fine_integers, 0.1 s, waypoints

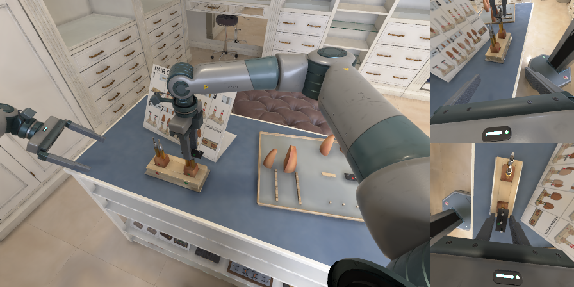R 597 -99 159, -1 1 -100, 78 -63 -1, 41. L 721 221 134, -24 -75 -62, -95 30 0, 128. Base. Head -19 46. Camera 134 -26 676, 65 -23 -72, -33 -95 0
59659,-9866,15922,-28289,-13458,35,4123,72088,22089,13389,13726,-18772,6655,12800,0,0,0,-3331,8011

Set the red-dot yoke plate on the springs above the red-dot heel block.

59571,-9993,16372,-28293,-13462,-9,4123,72092,22032,13387,13735,-18781,6637,12800,0,0,-3,-3325,8013
